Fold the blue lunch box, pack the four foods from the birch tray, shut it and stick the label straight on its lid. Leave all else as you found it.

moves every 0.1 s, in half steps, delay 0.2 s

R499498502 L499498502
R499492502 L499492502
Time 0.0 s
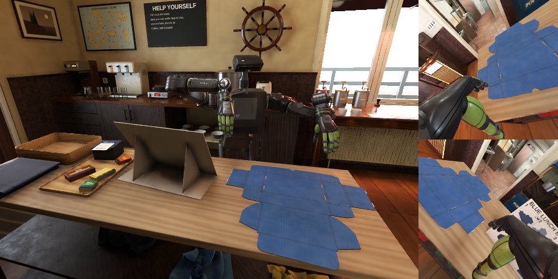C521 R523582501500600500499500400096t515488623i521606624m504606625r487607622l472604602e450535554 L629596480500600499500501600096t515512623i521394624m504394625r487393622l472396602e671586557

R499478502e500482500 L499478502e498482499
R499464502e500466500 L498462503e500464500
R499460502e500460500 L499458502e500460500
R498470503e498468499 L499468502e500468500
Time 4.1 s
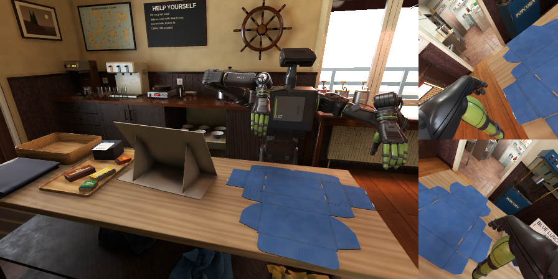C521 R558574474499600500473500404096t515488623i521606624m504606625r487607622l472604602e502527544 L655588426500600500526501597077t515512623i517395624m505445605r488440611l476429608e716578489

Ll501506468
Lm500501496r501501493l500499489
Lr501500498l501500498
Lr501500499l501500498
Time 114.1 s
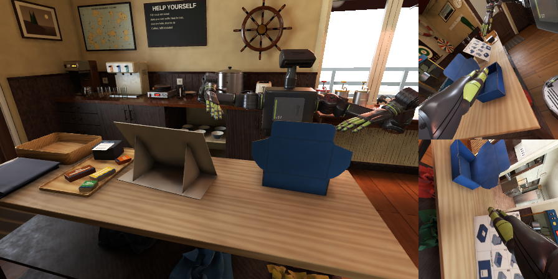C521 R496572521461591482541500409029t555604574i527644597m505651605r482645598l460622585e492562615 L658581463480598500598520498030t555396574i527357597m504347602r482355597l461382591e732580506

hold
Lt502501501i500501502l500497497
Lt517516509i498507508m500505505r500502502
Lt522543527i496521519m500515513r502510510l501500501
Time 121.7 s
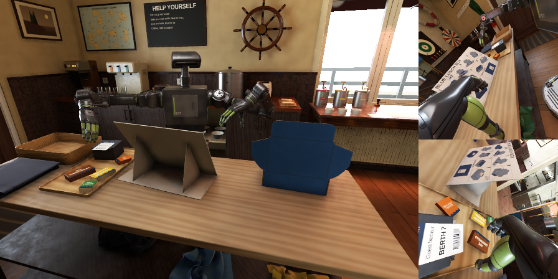C521 R350592492479595477574500433073t516504624i521591625m504592625r488592622l472593608e327563589 L528581514480598494595520524096t515512623i521394624m504393625r487393621l472396602e588580575

R483546417505492496500e526510414
R485542422505490496500
R492524454
R498506487
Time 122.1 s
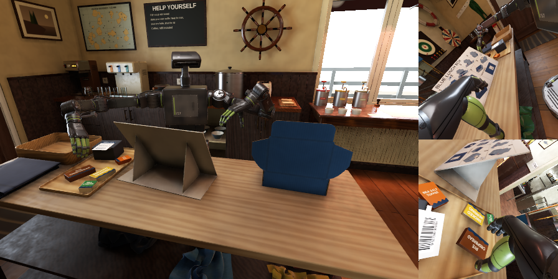C521 R346603474484597480579500438075t515502625i521591625m504592625r488592622l472593608e333566570 L528581514480598494595520524096t515512623i521394624m504393625r487393621l472396602e588580575

hold
R500494504
hold
hold
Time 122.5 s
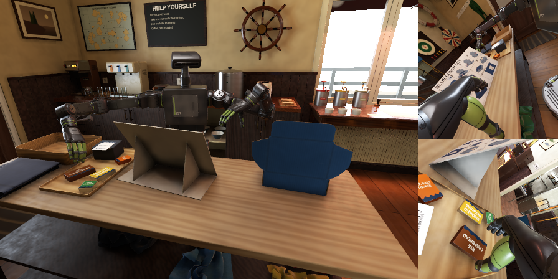C521 R346604472484597480579500439075t515502625i521591625m504592625r488592622l472593608e334566569 L528581515480598494595520524096t515512623i521394624m504393625r487393621l472396602e588580576

hold
R498496503
hold
hold
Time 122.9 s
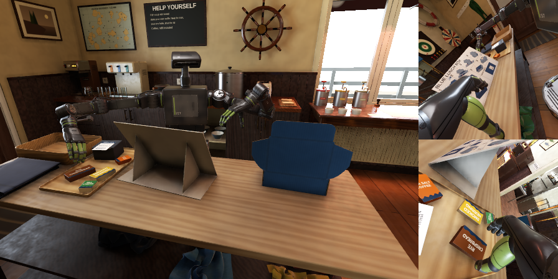C521 R346604472484597480579500439075t515502625i521591625m504592625r488592622l472593608e334566569 L528581514480598494595520524096t515512623i521394624m504393625r487393621l472396602e588580575

hold
hold
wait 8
R501532498
R499564493500498500500
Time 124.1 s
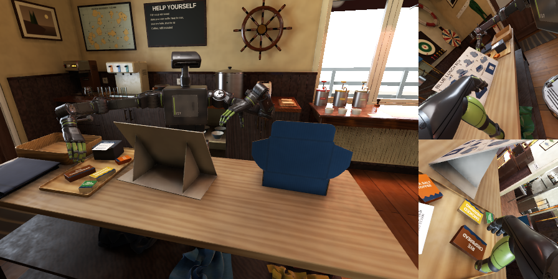C521 R346604472484597480579500439075t515502625i521591625m504592625r488592622l472593608e334566569 L528581514480598494595520524096t515512623i521394624m504393625r487393621l472396602e588580575

R499570493
R501558498
R501544503
R501532503
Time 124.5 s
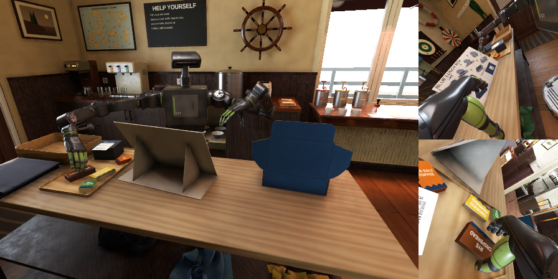C521 R346619471485597480580500439075t515502625i521591625m504592625r488592622l472593608e335571568 L528581514480598494595520524096t515512623i521394624m504393625r487393621l472396602e588580575

R501516503
hold
hold
hold
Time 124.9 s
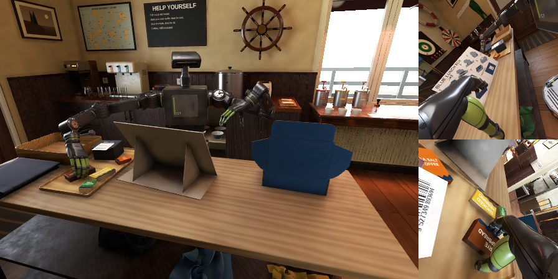C521 R346623471485597480580500439075t515502625i521591625m504592625r488592622l472593608e335572568 L528581514480598494595520524096t515512623i521394624m504393625r487393621l472396602e588580575

hold
hold
R501496503
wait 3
Rt500502500i500497500m500496500r500497500l500497501
Rt500504500i500495500m500495500r500496500l500496501
Rm500495500r500496500
Rt500504500i500495500m500495500r500495500l500494501
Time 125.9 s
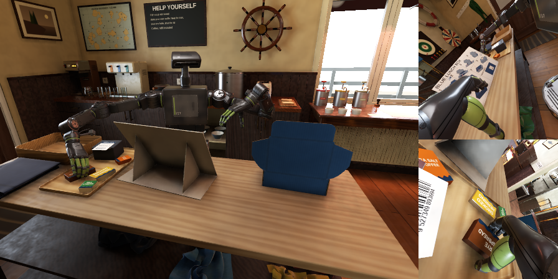C521 R346622471485597480580500439069t515504625i521588625m504588625r488589622l473590609e335572568 L528581514480598494595520524096t515512623i521394624m504393625r487393621l472396602e588580575

Rt500504500i500495500m500495500r500495500l500494500
Ri500495500m500495500r500495500l500494500
Rt500504500i500495500m500495500r500495500l500496500
Rt500504500i500495500m500495500r500495500l500495500
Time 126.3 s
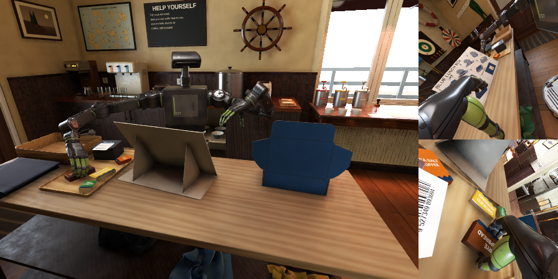C521 R346622471485597480580500439060t515508625i521583625m504583625r488584622l473583609e335572568 L528581514480598494595520524096t515512623i521394624m504393625r487393621l472396602e588580575

Rt500504500i500495500m500495500r500495500l500495500
Rt499500500i501500500m500499500r500494500
Rt500505500i500499500
Rt500510499i500497499m500499499r500499500
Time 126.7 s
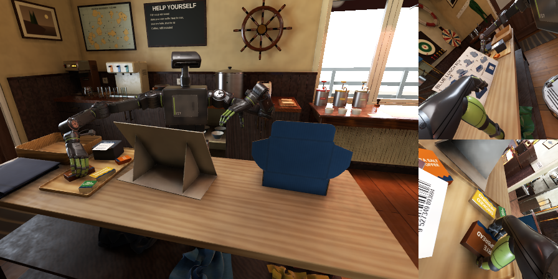C521 R346622471485597480580500439056t515509625i521579625m504579626r488579622l472578609e335572568 L528581514480598494595520524096t515512623i521394624m504393625r487393621l472396602e588580575

Rt500513499i500495499m500498499r500498499
hold
Rt499512499i500492500m500495500l500498500
hold
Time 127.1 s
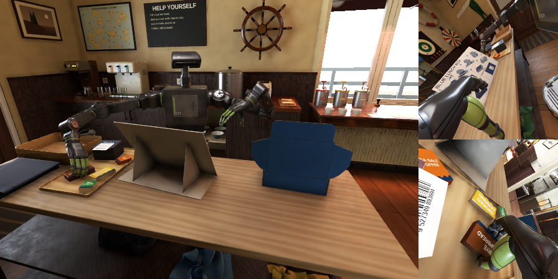C521 R346622471485597480580500439054t516511624i521579625m504579625r487578622l472577609e335572568 L528581514480598494595520524096t515512623i521394624m504393625r487393621l472396602e588580575

hold
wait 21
R501492503
R501468503
R500438500
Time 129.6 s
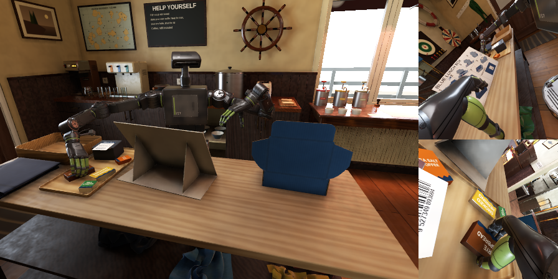C521 R346622471485597480580500439053t516510624i521578626m504578626r487578621l472576609e335572568 L528581514480598494595520524096t515512623i521394624m504393625r487393621l472396602e588580575

R500412500e499470497
R502396504e499462497
R507396520
R511408541500498500500
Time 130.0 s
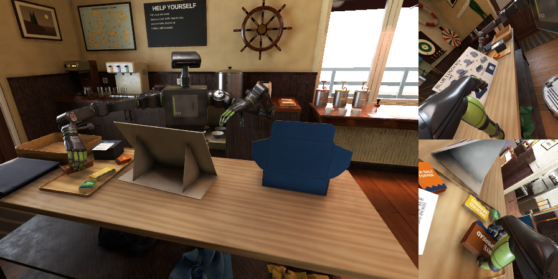C521 R346605471485597480580500439053t515510624i521578626m504578626r487578621l472576609e335566568 L528581514480598494595520524096t515512623i521394624m504393625r487393621l472396602e588580575

R518440573500492500500
R526468595500486500500
R527484605500484500500
R531488607501484498500
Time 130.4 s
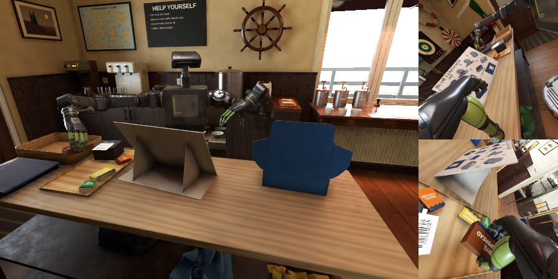C521 R349592482485597479582500443053t515510624i521578626m504578626r487578621l472576609e330563579 L528581514480598494595520524096t515512623i521394624m504393625r487393621l472396602e588580576

R536490606501484498500
R544490601501484498500
R558494593501486498500
R572496583501486498500
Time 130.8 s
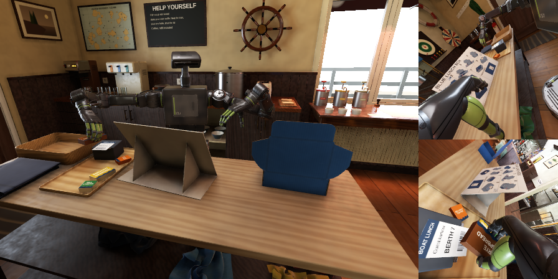C521 R357589507488596476589500454053t515510624i521578626m504578626r487578621l472576609e326562598 L528581514480598494595520524096t515512623i521394624m504393625r487393621l472396602e588580575

R580498573501488498500
R583500561503488499500
R592500525
R601498489501496498500
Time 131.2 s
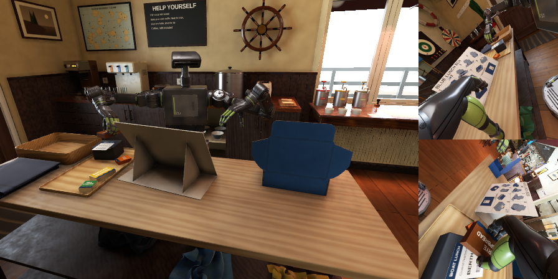C521 R371589522490596476592500461053t515510624i521578626m504578626r487578621l472576609e326561608 L528581515480598494595520524096t515512623i521394624m504393625r487393621l472396602e588580575

R606498471501496498500
R607500469e513504397 Le500502500
R606498471498498499500
R605496473498498499500
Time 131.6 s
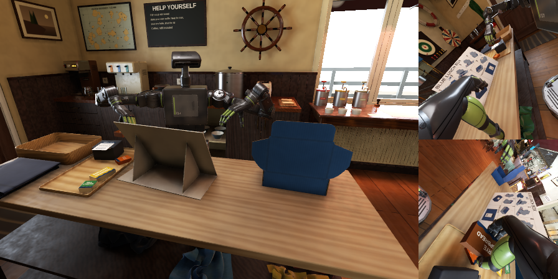C521 R396589519491597477593501465053t515510624i521578626m504578626r487578621l472576609e328562589 L528581514481598494595520524096t515512623i521394624m504393625r487393621l472396602e588580575

R605498473
R605498470500496500500
R604498472498496499500
R604498472e565488406
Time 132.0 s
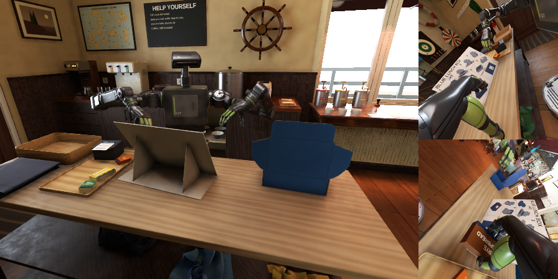C521 R419589512491597476594501466053t515510624i521578626m504578626r487578621l472576609e336561564 L528581514480598494595520524096t515512623i521394624m504393625r487393621l472396602e588580575

R604498472498498499500
R603498473
R604498474499498497500
R604496472499496497500
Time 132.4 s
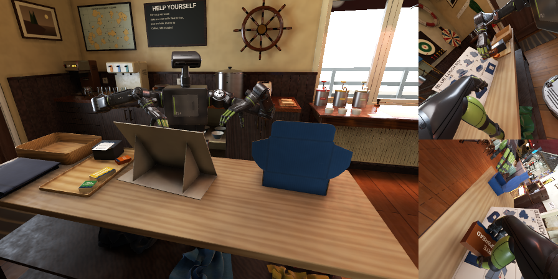C521 R439589506491597476595501467053t515510624i521578626m504578626r487578621l472576609e352559544 L528581514480598494595520524096t515512623i521394624m504393625r487393621l472396602e588580575

R604498472e593486442
R603498473
R601496472498498499500m500496499r500499500
R594496473
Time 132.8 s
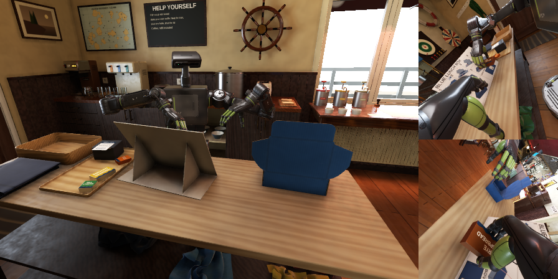C521 R463590500492597476595500469053t515510624i521578626m504578626r487578621l472576609e373557531 L528581514480598494595520524096t515512623i521394624m504393625r487393621l472396602e588580575

R557496484498498499500
R516496496
R496496500
hold
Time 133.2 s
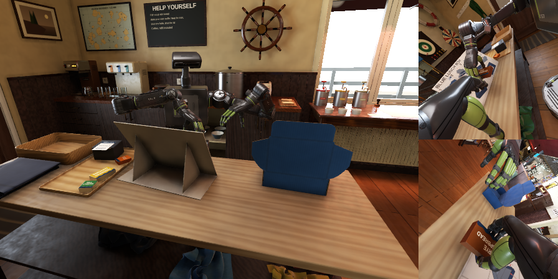C521 R479589495492597476595501470053t515510624i521578626m504578625r487578622l472576609e386556526 L529581514480598494595521524096t515512623i521394624m504393625r487393621l472396602e588580575

hold
hold
hold
R496500502
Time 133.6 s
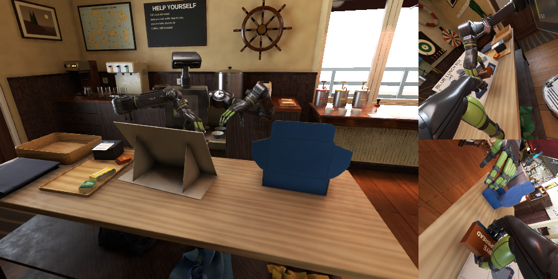C521 R479589495492597476595500470053t515510624i521578626m504578625r487578622l472576609e385557526 L528581514480598494595520524096t515512623i521394624m504393625r487393621l472396602e588580575

hold
hold
hold
hold
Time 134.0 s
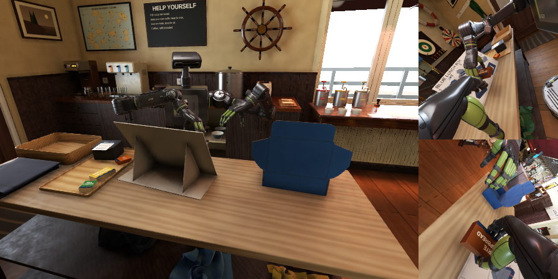C521 R479590495492597476596500470053t515510624i521578626m504578625r487578622l472576609e385557526 L528581514480598494595520524096t515512623i521394624m504393625r487393621l472396602e588580575

B500501500
B501506500
B503513500
R502498501 B506520500
B508527500
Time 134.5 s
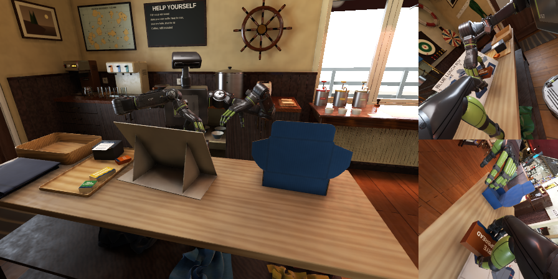C521 R480589495493597475595500470053t515510624i521578626m504578625r487578622l472576609e388557526 L529581514481598494595520524096t515512623i521394624m504393625r487393621l472396602e591580575

B509534500
B510540500
B511544500
B513549500
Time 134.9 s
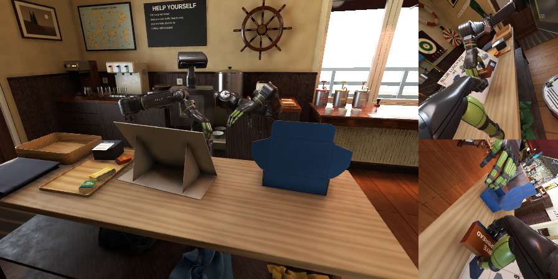C521 R495590491493597476595500470053t515510624i521578626m504578625r487578622l472576609e402557522 L544581510480598494595520524096t515512623i521394624m504393625r487393621l472396602e604580571

B514554499
B515557499
B516560500
B516562500
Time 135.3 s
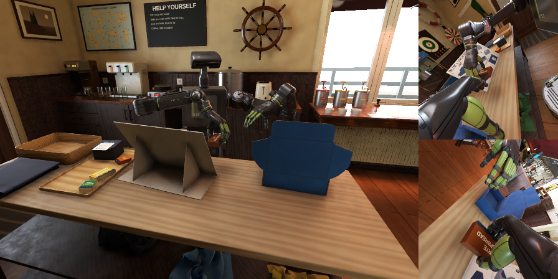C521 R514590486492597476595500470053t515510624i521578626m504578625r487578622l472576609e424557516 L564581505480598494595520523096t515512623i521394624m504393625r487393621l472396602e627580564

B516563500
B516563500
B517563500
B516561499
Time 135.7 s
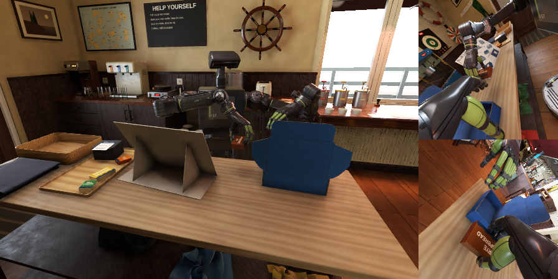C521 R542590479492597476595500470053t515510624i521578626m504578625r487578622l472576609e452557509 L591581498480598494595521523096t515512623i521394624m504393625r487393621l472396602e655580557

B516559499
B515556500
B514553500
B512549500
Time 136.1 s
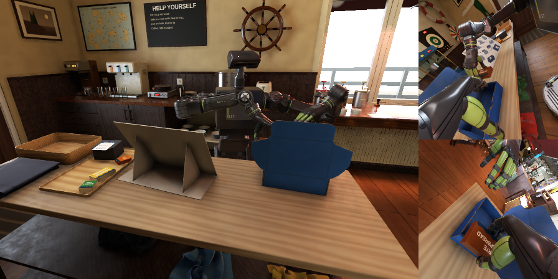C521 R571590470492597476595500470053t515510624i521578626m504578625r487578622l472576609e477557502 L621581489480598494595521523096t515512623i521394624m504393625r487393621l472396602e680580550

B511543500
B510537500
B509532500
B507525500
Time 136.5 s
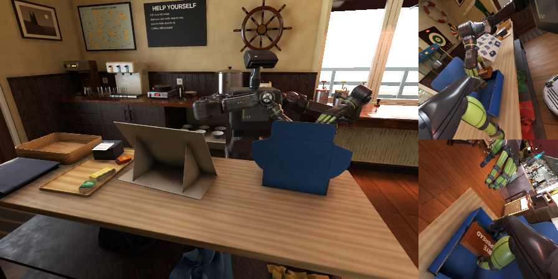C521 R590590466492597476595500470053t515510624i521578626m504578625r487578622l472576609e496557497 L640581485480598494595521523096t515512623i521394624m504393625r487393621l472396602e700580545

B505518500
B503511500
hold
hold
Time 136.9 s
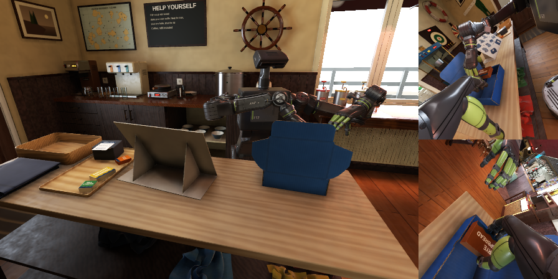C521 R598590463492597476595500470053t515510624i521578626m504578625r487578622l472576609e505557495 L648581482480598494595521523096t515512623i521394624m504393625r487393621l472396602e708580542

hold
hold
hold
hold
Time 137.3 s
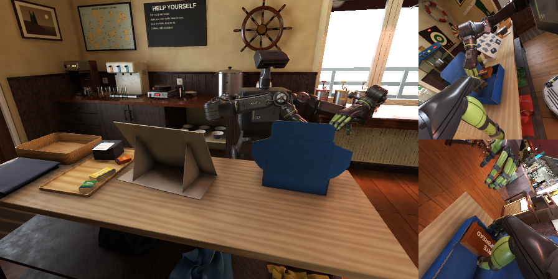C521 R598589463493597476595500470053t515510624i521578626m504578625r487578622l472576609e505557495 L648581482480598494595520523096t515512623i521394624m504393625r487393621l472396602e708580543

hold
hold
hold
hold
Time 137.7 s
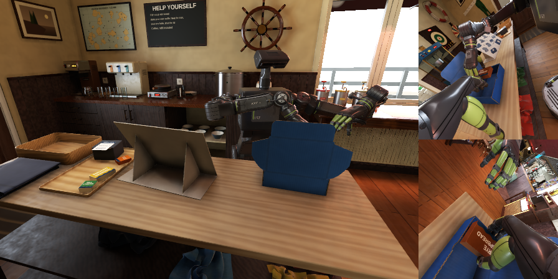C521 R599590463492597476595500470053t515510624i521578626m504578625r487578622l472576609e505557495 L648581482480598495595521523096t515512623i521394624m504393625r487393621l472396602e708580543

hold
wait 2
R503526467
R509558436
R507582444 L497498501
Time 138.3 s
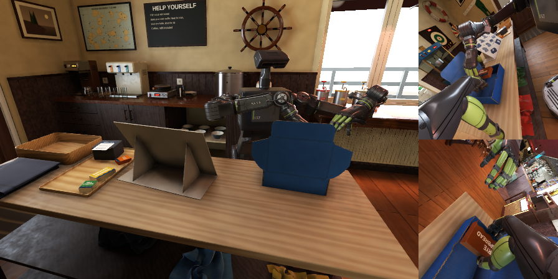C521 R599590462493597475595500470053t515510624i521578626m504578625r487578622l472576609e506558494 L648581482480598494595520523096t515512623i521394624m504393625r487393621l472396602e708580543

R503592470
R500598491
R499594502e501544503
R498574503e500536504
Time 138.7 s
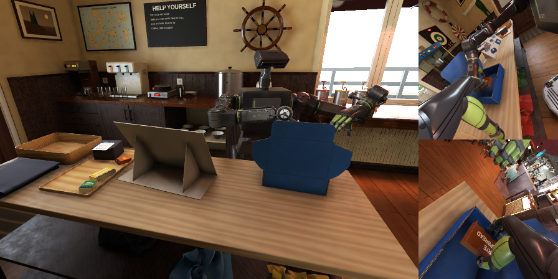C521 R600609452492597476595500470053t515510624i521578626m504578625r487579622l472576609e509570494 L648581482480598495595520523096t515512623i521394624m504393625r487393621l472396602e708580543

R499550502e502530504
R499524502e501516503
R498508503e503502499
Rt501513499i499494499m500496499e503502499
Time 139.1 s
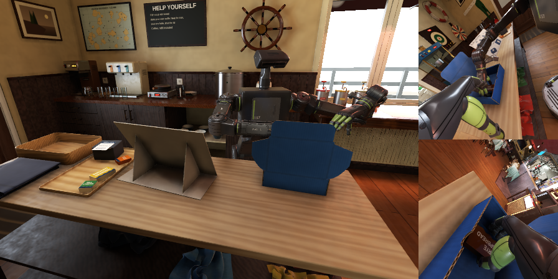C521 R601623452493597475595500470053t515510624i521578626m504578625r487578622l472576609e509576494 L648581482480598494595520523096t515512623i521394624m504393625r487393621l472396602e708580543

hold
hold
hold
Rt501507500i500496500m500498500
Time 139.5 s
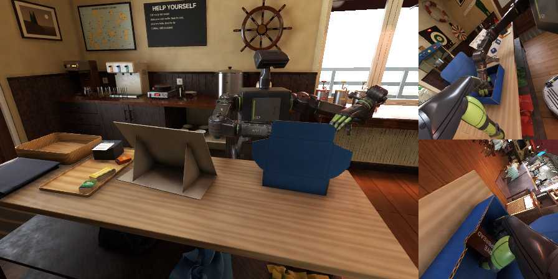C521 R601623452492597475595500470056t514509624i520579625m504579625r487579622l472576609e509575494 L648581482480598494595520523096t515512623i521394624m504393625r487393621l472396602e708580543

Rt500501500i500499500m500499500r500499500
Rt500498500i500502500m500502500r500502500l500502500
Rt500496500i500504500m500504500r500505500l500505500
Rt500495500i500508500m500508500r500509500l500511500
Ri501509500r500507500l500510500
Rt500501500i501509500m500504500
Ri502508500l501501500
Rl500502500
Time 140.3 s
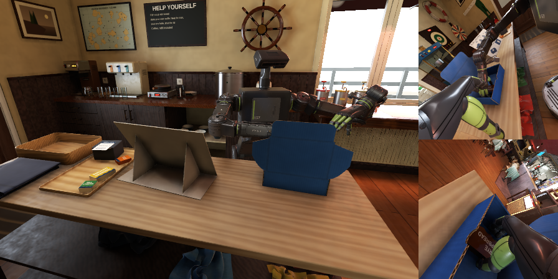C521 R600623452493597475595499470066t514504624i520584625m503586625r487587622l472587609e508576495 L648581482480598494595520523096t515512623i521394624m504393625r487393621l472396602e708580543

Ri502505500
Rl500501500
hold
hold
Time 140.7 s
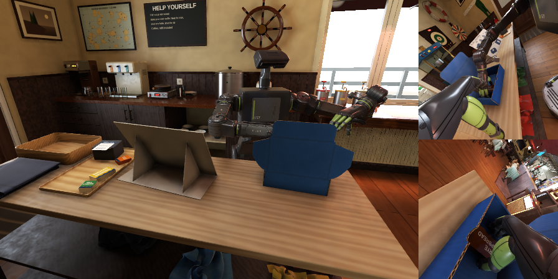C521 R600623452493597475595499470065t515507624i521588625m503586625r487587622l472589609e508576495 L648581482480598494595520523096t515512623i521394624m504393625r487393621l472396602e708580543

Ri501502500
R498494503t500495500i501507500m501505500r500505500l500504499
R496468502
R497438501499500502500i500504500l500504499
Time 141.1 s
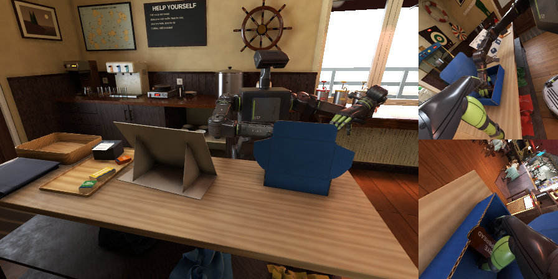C521 R600623452493597475595500470068t515507624i522591625m504587625r487588622l472589609e508576495 L648581482480598494595520523096t515512623i521394624m504393625r487393621l472396602e708580543

R499410502i499498500
R493398505i499496500
R473410510
R448436519500502500500e456464512
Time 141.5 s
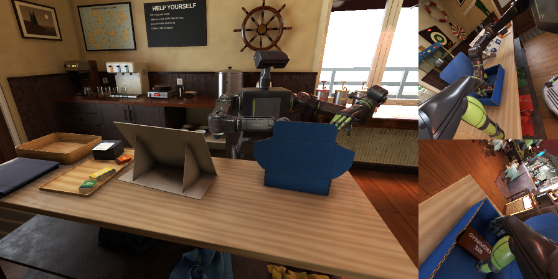C521 R600606452492596475595500470075t515502624i521593625m504591625r487592622l472592608e508567494 L648581482480598494595521523096t515512623i521394624m504393625r487393621l472396602e708580543

R421464529500504500500e424478524
R403482537
R397490540502502501500
R397490540502504501500
